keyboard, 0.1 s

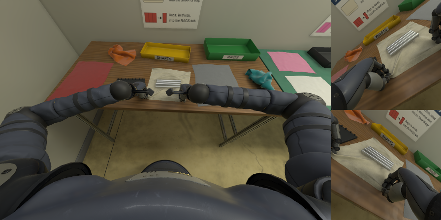R 88 488 376, -9 99 7, 0 -7 100, 2, tips 16 42 122, 21 58 124, 4 61 124, -13 59 121, -28 61 110. L -115 486 388, 10 99 8, -12 9 -99, 0, tips 17 -48 120, 25 -57 126, 4 -53 124, -12 -50 122, -28 -52 109. Base. Head 3 58. Camera 1351, 0 85 53, 100 0 0

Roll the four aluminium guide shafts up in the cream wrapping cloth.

R> w1 x2 ring 0 -2 0 little 1 -2 0
